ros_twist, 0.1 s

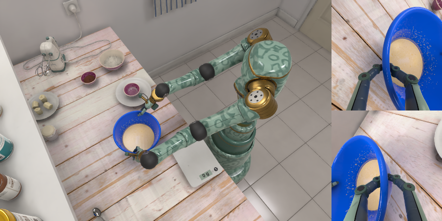R 541 181 93, 58 47 -67, 13 -86 -49, 0, tips 0 -6 96, 0 3 96. L 512 377 93, 52 -35 -78, -7 -93 37, 0, tips 0 5 96, 0 -3 96. Camera 307 690 1049, 10 -50 -86, -98 -20 0

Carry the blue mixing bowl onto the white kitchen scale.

right_twist: {linear: {x: -0.021, y: 0.000, z: 0.062}, angular: {x: -0.02, y: -0.05, z: 0.08}}
right_gripper: {position: 0.000}
right_thumb: {thumb_x: 0.000, thumb_y: 0.000, thumb_z: 0.000}
right_index: {index_x: 0.000, index_y: 0.000, index_z: 0.000}
left_twist: {linear: {x: -0.021, y: -0.001, z: 0.071}, angular: {x: 0.00, y: 0.00, z: 0.00}}
left_gripper: {position: 0.000}
left_thumb: {thumb_x: 0.000, thumb_y: 0.000, thumb_z: 0.000}
left_index: {index_x: 0.000, index_y: 0.000, index_z: 0.000}
